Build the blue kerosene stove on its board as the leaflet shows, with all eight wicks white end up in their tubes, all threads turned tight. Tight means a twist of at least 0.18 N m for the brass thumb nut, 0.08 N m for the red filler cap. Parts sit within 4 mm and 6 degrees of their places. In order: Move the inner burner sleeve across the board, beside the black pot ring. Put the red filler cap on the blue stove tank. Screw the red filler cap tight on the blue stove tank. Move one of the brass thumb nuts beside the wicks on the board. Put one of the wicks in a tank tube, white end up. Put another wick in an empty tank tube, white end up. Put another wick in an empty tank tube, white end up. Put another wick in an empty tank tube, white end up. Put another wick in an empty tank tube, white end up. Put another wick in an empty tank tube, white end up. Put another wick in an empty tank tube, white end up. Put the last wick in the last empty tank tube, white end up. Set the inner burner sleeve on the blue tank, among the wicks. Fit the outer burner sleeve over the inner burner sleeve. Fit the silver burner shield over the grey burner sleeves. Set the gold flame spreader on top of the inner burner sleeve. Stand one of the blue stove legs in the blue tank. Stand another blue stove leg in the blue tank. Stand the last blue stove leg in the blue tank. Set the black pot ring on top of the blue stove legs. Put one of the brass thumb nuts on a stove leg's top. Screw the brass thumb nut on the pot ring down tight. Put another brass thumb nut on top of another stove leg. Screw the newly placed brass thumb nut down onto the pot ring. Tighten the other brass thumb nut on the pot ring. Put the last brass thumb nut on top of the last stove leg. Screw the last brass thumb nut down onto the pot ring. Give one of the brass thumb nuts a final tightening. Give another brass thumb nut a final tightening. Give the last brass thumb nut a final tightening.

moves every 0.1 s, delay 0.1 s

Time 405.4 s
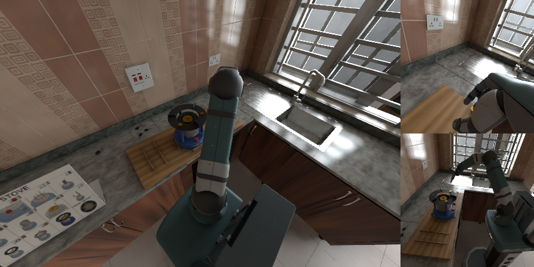C550 R535643450465591523570509570019t515523625i515571625m506543574e516554336 E452550

R534544515501505500500
R533545514501505500500
R532545514501504500500
R532546514501504499500
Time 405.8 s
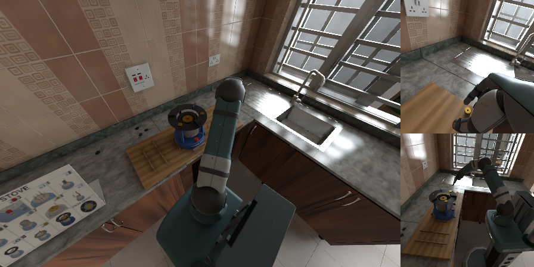C550 R548661456466590526575509565019t515523625i515571625m506543574e523567346 E452550

R532546513501504499500
R532546513500504500500
R532545513500504500500
R531543513501503500500
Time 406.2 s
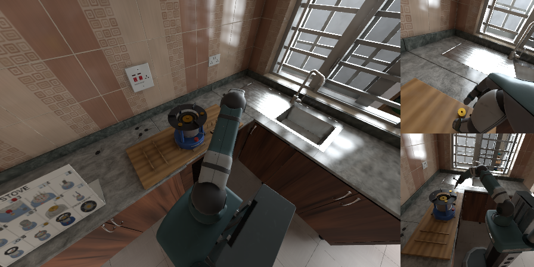C550 R563682462468591528579510561019t515523625i515571625m506543574e532589356 E452550

R527538512501503499500
R521529508
R514521505501502500500
R508511503
